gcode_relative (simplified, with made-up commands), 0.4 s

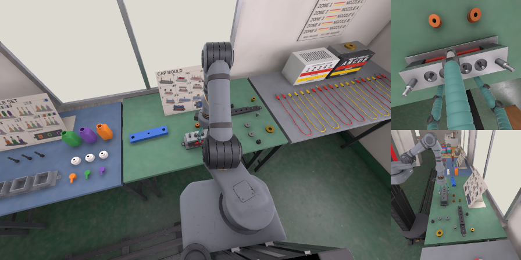R 493 27 77, 0 0 -100, 60 -80 0, 97. Base. Head -8 57. Camera 10 159 893, 54 -7 -84, -13 -99 0

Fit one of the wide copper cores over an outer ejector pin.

G91 G1 X0.8 Y0.5 Z14.7
